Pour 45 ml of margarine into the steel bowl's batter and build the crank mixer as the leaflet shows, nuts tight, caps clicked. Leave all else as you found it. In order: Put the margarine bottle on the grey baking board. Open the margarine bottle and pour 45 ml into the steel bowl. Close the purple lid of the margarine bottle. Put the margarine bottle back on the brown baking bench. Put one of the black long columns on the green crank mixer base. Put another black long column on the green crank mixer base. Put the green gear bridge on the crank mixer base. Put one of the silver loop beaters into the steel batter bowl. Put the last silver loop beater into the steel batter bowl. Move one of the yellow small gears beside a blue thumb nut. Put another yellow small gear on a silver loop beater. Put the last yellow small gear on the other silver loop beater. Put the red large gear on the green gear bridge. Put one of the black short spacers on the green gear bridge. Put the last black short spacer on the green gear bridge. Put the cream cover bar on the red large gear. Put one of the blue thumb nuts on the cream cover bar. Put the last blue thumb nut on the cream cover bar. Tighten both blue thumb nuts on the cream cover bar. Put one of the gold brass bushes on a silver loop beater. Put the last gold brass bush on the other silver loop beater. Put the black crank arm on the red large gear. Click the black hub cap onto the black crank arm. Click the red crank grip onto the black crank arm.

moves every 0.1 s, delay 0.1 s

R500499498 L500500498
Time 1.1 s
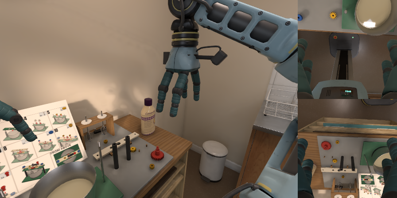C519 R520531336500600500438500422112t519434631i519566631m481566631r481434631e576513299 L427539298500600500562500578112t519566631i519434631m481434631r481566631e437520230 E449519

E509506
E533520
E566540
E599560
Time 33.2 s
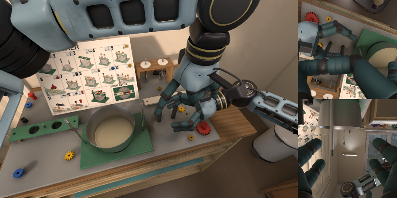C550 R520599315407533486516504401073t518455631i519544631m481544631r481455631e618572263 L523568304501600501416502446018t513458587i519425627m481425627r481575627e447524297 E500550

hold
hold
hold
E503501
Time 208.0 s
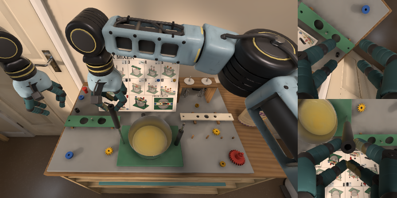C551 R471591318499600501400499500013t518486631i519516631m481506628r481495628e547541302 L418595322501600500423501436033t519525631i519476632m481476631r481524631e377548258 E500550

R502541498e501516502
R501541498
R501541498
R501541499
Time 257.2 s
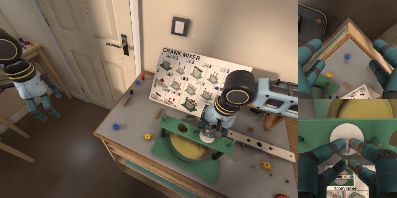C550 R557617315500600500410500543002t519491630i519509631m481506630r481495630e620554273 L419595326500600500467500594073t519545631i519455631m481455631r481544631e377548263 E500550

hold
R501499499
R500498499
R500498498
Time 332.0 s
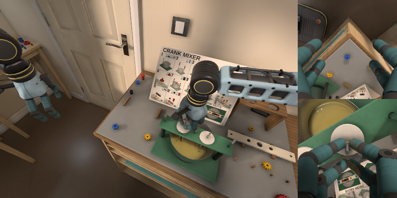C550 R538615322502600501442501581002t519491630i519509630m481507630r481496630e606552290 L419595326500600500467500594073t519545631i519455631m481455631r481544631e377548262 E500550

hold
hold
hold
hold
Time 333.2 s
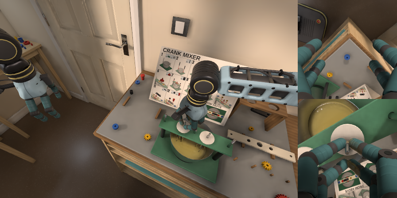C550 R538615322502600501442501581002t519491630i519509630m481507630r481496630e606552290 L419595326500600500467500594073t519545631i519455631m481455631r481544631e377548262 E500550

hold
hold
hold
hold
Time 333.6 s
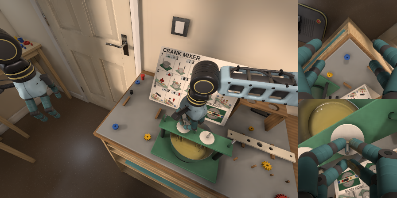C550 R538615322502600501442501581002t519491630i519509630m481507630r481496630e606552290 L419595326500600500467500594073t519545631i519455631m481455631r481544631e377548262 E500550

hold
hold
hold
hold
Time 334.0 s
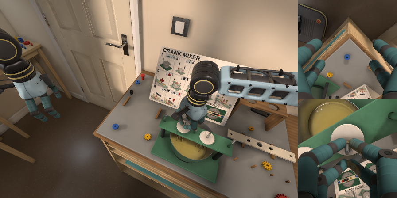C550 R538615322502600501442501581002t519491630i519509630m481507630r481496630e606552290 L419595326500600500467500594073t519545631i519455631m481455631r481544631e377548262 E500550

hold
hold
hold
hold
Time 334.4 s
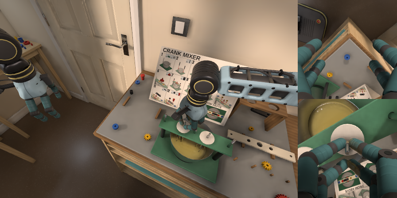C550 R538615322502600501442501581002t519491630i519509630m481507630r481496630e606552290 L419595326500600500467500594073t519545631i519455631m481455631r481544631e377548262 E500550

hold
hold
hold
hold
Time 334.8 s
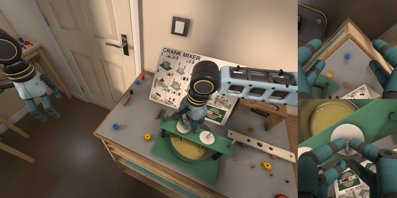C550 R538615322502600501442501581002t519491630i519509630m481507630r481496630e606552290 L419595326500600500467500594073t519545631i519455631m481455631r481544631e377548262 E500550

hold
hold
Rt499509496i501487494
Ri501487494
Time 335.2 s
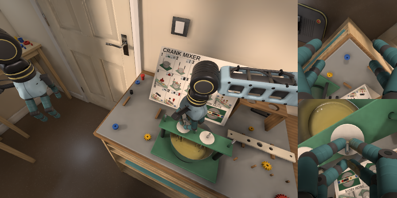C550 R538615322502600501442501581002t519491630i519509630m481507630r481496630e606552290 L419595326500600500467500594073t519545631i519455631m481455631r481544631e377548262 E500550

Ri501487494
Ri501487494
hold
hold
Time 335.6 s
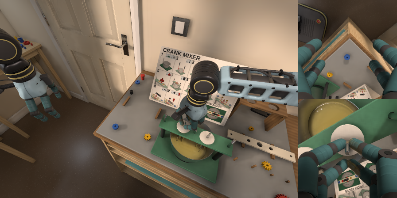C550 R538615322502600501442501581002t518491630i519509630m481507630r481496630e606552290 L419595326500600500467500594073t519545631i519455631m481455631r481544631e377548262 E500550

hold
hold
hold
hold
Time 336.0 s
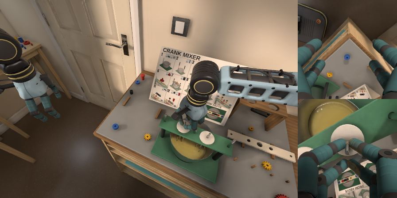C550 R538615322502600501442501581002t518491630i519509630m481507630r481496630e606552290 L419595326500600500467500594073t519545631i519455631m481455631r481544631e377548262 E500550

hold
hold
hold
hold
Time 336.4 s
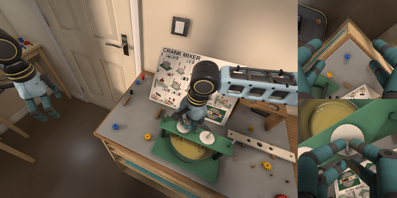C550 R538615322502600501442501581002t518491630i519509630m481507630r481496630e606552290 L419595326500600500467500594073t519545631i519455631m481455631r481544631e377548262 E500550

hold
hold
hold
hold
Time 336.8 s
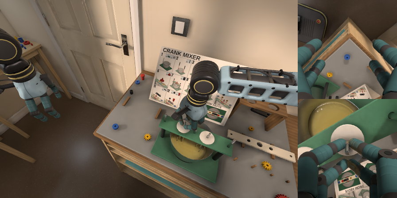C550 R538615322502600501442501581002t518491630i519509630m481507630r481496630e606552290 L419595326500600500467500594073t519545631i519455631m481455631r481544631e377548262 E500550

hold
hold
hold
hold
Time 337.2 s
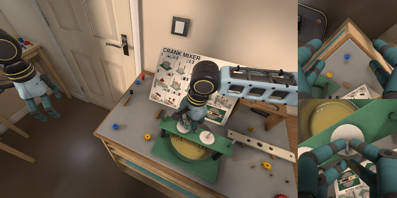C550 R538615322502600501442501581002t518491630i519509630m481507630r481496630e606552290 L419595326500600500467500594073t519545631i519455631m481455631r481544631e377548262 E500550

hold
hold
hold
hold
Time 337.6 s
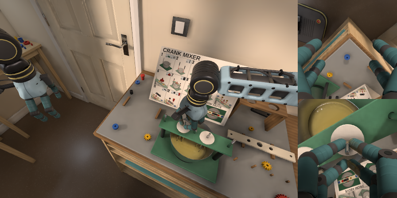C550 R538615322502600501442501581002t518491630i519509630m481507630r481496630e606552290 L419595326500600500467500594073t519545631i519455631m481455631r481544631e377548262 E500550

hold
hold
hold
hold
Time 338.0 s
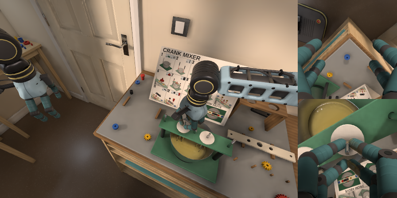C550 R538615322502600501442501581002t518491630i519509630m481507630r481496630e606552290 L419595326500600500467500594073t519545631i519455631m481455631r481544631e377548262 E500550

hold
hold
hold
hold
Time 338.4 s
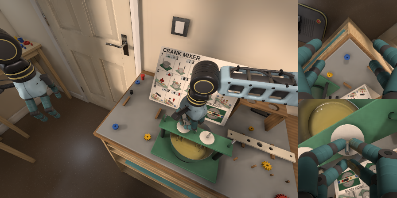C550 R538615322502600501442501581002t518491630i519509630m481507630r481496630e606552290 L419595326500600500467500594073t519545631i519455631m481455631r481544631e377548262 E500550

hold
hold
hold
hold
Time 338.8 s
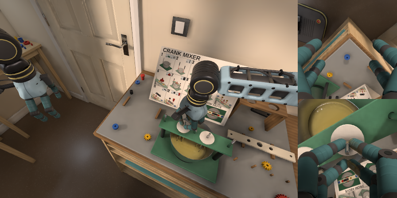C550 R538615322502600501442501581002t518491630i519509630m481507630r481496630e606552290 L419595326500600500467500594073t519545631i519455631m481455631r481544631e377548262 E500550

hold
Ri499487494
Rt501509496i499487494
Ri499487494
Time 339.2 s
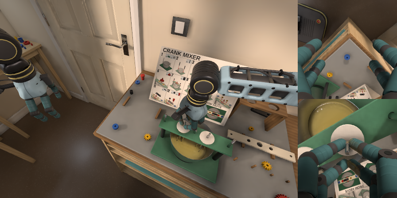C550 R538615322502600501442501581002t518491630i519509630m481507630r481496630e606552290 L419595326500600500467500594073t519545631i519455631m481455631r481544631e377548262 E500550

Ri499487494
Rt500509496i499487494
Ri499487494
Ri499487494
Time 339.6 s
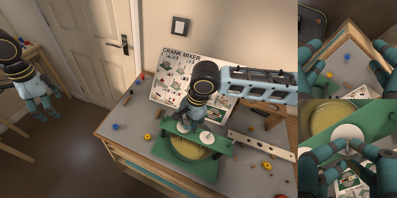C550 R538615322502600501442501581002t519491630i519509630m481507630r481496630e606552290 L419595326500600500467500594073t519545631i519455631m481455631r481544631e377548262 E500550

Ri499487494
Ri499487494
Ri499487494
Ri499487494
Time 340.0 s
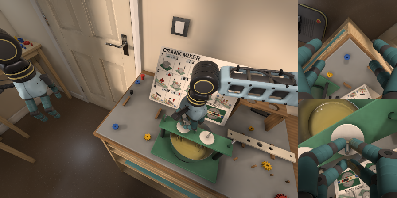C550 R538615322502600501442501581002t519491630i519509630m481507630r481496630e606552290 L419595326500600500467500594073t519545631i519455631m481455631r481544631e377548262 E500550

Ri499487494
Ri499487494
Ri499487494
Ri499487494
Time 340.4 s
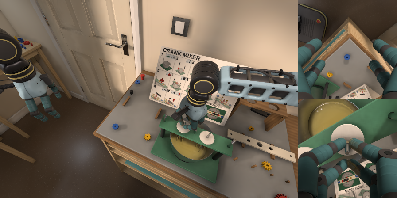C550 R538615322502600501442501581002t519491630i519509630m481507630r481496630e606552290 L419595326500600500467500594073t519545631i519455631m481455631r481544631e377548262 E500550

Ri499487494
Ri499487494
Ri499487494
Ri499487494
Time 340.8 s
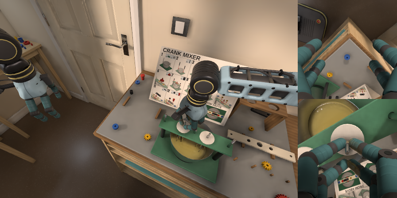C550 R538615322502600501442501581002t519491630i519509630m481507630r481496630e606552290 L419595326500600500467500594073t519545631i519455631m481455631r481544631e377548262 E500550

hold
hold
hold
hold
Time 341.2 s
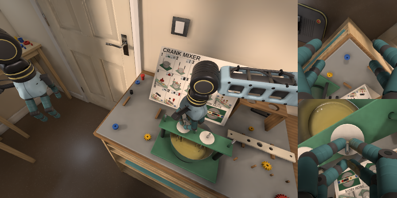C550 R538615322502600501442501581002t519491630i519509630m481507630r481496630e606552290 L419595326500600500467500594073t519545631i519455631m481455631r481544631e377548262 E500550

hold
hold
hold
hold
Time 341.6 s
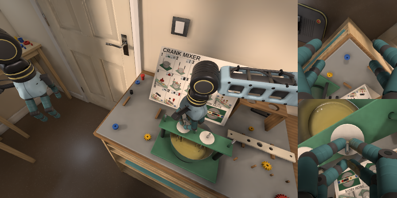C550 R538615322502600501442501581002t519491630i519509630m481507630r481496630e606552290 L419595326500600500467500594073t519545631i519455631m481455631r481544631e377548262 E500550

hold
hold
hold
hold
